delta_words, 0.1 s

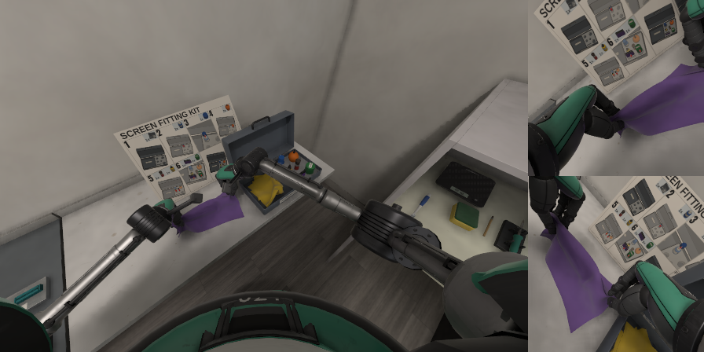R -128 533 374, -3 100 -4, -86 -1 51, 0, tips 15 32 124, 21 46 124, 4 48 125, -13 47 122, -28 49 109. L -276 538 260, 5 100 3, 58 0 -81, 0, tips 15 -34 125, 22 -48 125, 4 -49 125, -13 -47 122, -27 -49 109. Base. Camera 605, 0 77 64, 100 0 0

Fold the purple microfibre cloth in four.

R up 1 close 1t501515495i499492497m500497499r500501500l500500500 L up 3 tipaway 0t502482494i498508496m500504498r500500500l500500500 B500500500
